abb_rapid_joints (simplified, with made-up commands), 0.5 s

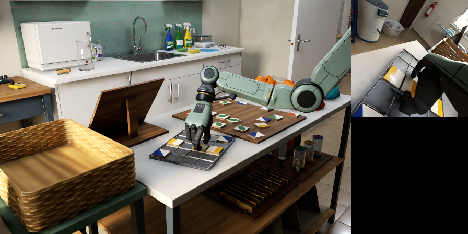R joints -36 27 76 37 -98 -79, 450 420 12, 0 0 -100, -54 84 0, 26, tips 22 25 129, 22 86 131, 8 54 76, -14 51 67. Torso joints 673. Base. Camera -402 1028 488, 82 -48 -32, -51 -86 -2
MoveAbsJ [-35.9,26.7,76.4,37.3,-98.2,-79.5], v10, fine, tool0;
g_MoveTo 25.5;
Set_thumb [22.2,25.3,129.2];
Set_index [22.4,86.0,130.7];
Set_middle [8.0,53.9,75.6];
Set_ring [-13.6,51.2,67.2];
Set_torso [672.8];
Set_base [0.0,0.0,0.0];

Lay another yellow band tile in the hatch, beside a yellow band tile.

MoveAbsJ [-35.9,26.6,76.4,37.3,-98.1,-79.5], v10, fine, tool0;
g_MoveTo 26.7;
Set_thumb [22.3,24.3,129.2];
Set_index [22.5,87.0,130.8];
Set_middle [8.0,53.9,75.5];
Set_ring [-13.6,51.2,67.1];
Set_base [0.1,0.0,0.0];
